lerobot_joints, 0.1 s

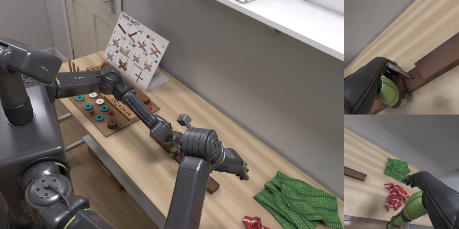R joints 88 65 -50 112 -103 99 -140, 459 -316 366, 0 0 -100, 100 0 0, 96, tips 15 -12 123, 21 106 124, 4 106 125, -13 107 122, -28 104 102. L joints 75 16 -101 82 39 -73 94, 563 41 16, 0 1 -100, -97 -23 0, 40, tips 15 -18 124, 21 -73 125, 4 -73 125, -13 -73 121, -28 -73 109. Torso joints 424. Base. Camera 74 -659 1023, 39 63 -67, 89 -45 9
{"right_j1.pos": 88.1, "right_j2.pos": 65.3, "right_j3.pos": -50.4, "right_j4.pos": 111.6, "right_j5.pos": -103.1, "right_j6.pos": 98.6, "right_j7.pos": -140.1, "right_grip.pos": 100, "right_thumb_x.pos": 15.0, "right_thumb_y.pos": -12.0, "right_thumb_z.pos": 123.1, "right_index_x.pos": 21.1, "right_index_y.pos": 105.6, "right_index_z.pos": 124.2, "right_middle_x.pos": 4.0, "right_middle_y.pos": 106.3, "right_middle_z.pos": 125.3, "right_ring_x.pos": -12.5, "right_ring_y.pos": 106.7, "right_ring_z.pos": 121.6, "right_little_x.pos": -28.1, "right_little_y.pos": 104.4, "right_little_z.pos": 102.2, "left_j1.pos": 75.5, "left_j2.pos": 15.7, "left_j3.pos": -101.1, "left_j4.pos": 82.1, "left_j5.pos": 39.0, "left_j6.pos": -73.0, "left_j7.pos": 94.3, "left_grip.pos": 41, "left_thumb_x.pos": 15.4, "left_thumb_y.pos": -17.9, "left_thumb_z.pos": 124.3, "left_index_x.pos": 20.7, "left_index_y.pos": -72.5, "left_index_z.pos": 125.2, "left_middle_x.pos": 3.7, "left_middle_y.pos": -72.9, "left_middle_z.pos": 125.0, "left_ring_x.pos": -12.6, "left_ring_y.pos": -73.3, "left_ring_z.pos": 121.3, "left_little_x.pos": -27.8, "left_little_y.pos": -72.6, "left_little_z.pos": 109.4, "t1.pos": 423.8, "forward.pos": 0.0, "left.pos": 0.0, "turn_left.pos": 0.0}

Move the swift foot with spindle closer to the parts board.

{"right_j1.pos": 88.1, "right_j2.pos": 65.3, "right_j3.pos": -50.4, "right_j4.pos": 111.6, "right_j5.pos": -103.1, "right_j6.pos": 98.6, "right_j7.pos": -140.1, "right_grip.pos": 100, "right_thumb_x.pos": 14.9, "right_thumb_y.pos": -12.0, "right_thumb_z.pos": 123.1, "right_index_x.pos": 21.1, "right_index_y.pos": 105.6, "right_index_z.pos": 124.3, "right_middle_x.pos": 3.9, "right_middle_y.pos": 106.3, "right_middle_z.pos": 125.3, "right_ring_x.pos": -12.6, "right_ring_y.pos": 106.7, "right_ring_z.pos": 121.6, "right_little_x.pos": -28.2, "right_little_y.pos": 104.3, "right_little_z.pos": 102.2, "left_j1.pos": 75.9, "left_j2.pos": 16.0, "left_j3.pos": -100.8, "left_j4.pos": 82.8, "left_j5.pos": 39.2, "left_j6.pos": -73.5, "left_j7.pos": 94.4, "left_grip.pos": 26, "left_thumb_x.pos": 18.5, "left_thumb_y.pos": -55.5, "left_thumb_z.pos": 111.4, "left_index_x.pos": 20.4, "left_index_y.pos": -50.7, "left_index_z.pos": 119.1, "left_middle_x.pos": 4.1, "left_middle_y.pos": -61.2, "left_middle_z.pos": 121.8, "left_ring_x.pos": -12.4, "left_ring_y.pos": -69.2, "left_ring_z.pos": 120.6, "left_little_x.pos": -27.5, "left_little_y.pos": -70.5, "left_little_z.pos": 109.2, "t1.pos": 423.9, "forward.pos": 0.0, "left.pos": -0.1, "turn_left.pos": 0.0}
